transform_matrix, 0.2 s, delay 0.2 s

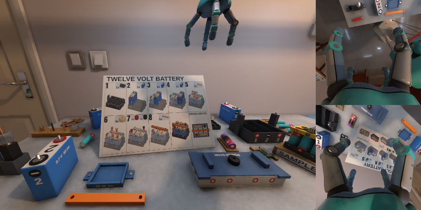R 348 -396 366, 1 4 -100, 78 62 3, 103, tips 0 -58 123, 58 0 123, 0 58 123, -58 0 123. L 445 175 506, 0 0 -100, 0 -100 0, 126, tips 0 73 123, 73 0 123, 0 -73 123, -73 0 123. Base. Head -37 17. Camera 151 -56 277, 76 -58 -30, -60 -80 0
right matrix: -0.623 0.782 0.014 0.348 0.782 0.623 0.036 -0.396 0.020 0.033 -0.999 0.366; gripper: 0.103; thumb: 0.000 -0.058 0.123; index: 0.058 0.000 0.123; middle: 0.000 0.058 0.123; ring: -0.058 0.000 0.123
left matrix: 1.000 0.000 -0.002 0.445 0.000 -1.000 -0.001 0.175 -0.002 0.001 -1.000 0.506; gripper: 0.126; thumb: 0.000 0.073 0.123; index: 0.073 0.000 0.123; middle: 0.000 -0.073 0.123; ring: -0.073 0.000 0.123
base: 0.000 0.000 0.000
head: -0.649 0.300

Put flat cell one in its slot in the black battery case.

right matrix: -0.271 0.963 0.005 0.350 0.963 0.271 0.006 -0.511 0.004 0.007 -1.000 0.322; index: 0.059 0.000 0.123; middle: 0.000 0.059 0.123; ring: -0.059 0.000 0.123
left matrix: 1.000 0.000 -0.002 0.445 0.000 -1.000 0.000 0.175 -0.002 0.000 -1.000 0.506
head: -0.648 0.299
